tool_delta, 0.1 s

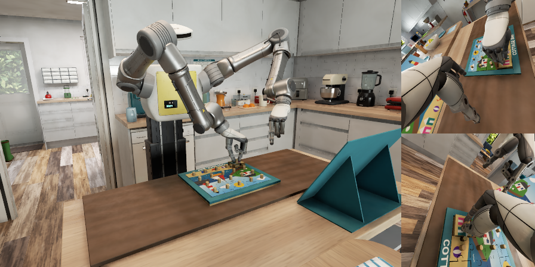R 146 353 967, 2 100 -1, 99 -2 11, 0, tips 16 38 135, 17 61 136, 7 47 72, -11 45 65. L 308 271 976, 0 100 0, 45 0 89, 73, tips 9 10 133, 16 -112 134, 7 -47 80, -10 -44 71. Base. Camera 412, -1 24 97, 100 3 0

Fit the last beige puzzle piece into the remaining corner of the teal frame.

R500499500500500500501t499507498i501493498m500500500r500500500 L501499501500500500499t500500500i500500500m500500499r500500499 B500500500
